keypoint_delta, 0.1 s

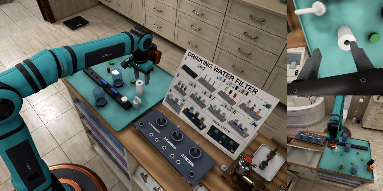R -29 718 758, 0 100 -1, -73 1 68, 55. Camera 844, -2 74 67, 100 3 0

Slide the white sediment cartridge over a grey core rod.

R487517523498500501498498501
